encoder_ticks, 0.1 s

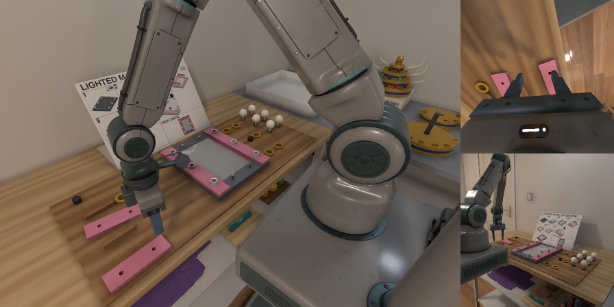R joints -11 37 30 124 -39 28 1, 391 242 78, 0 0 -100, -94 34 0, 58. Torso joints 541. Base. Camera 19 410 534, 52 -62 -59, -77 -64 0
1920,2466,2386,3462,1603,2368,2061,58,541,0,0,2048

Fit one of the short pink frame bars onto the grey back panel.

1854,2497,2408,3418,1585,2398,2039,58,541,0,0,2048
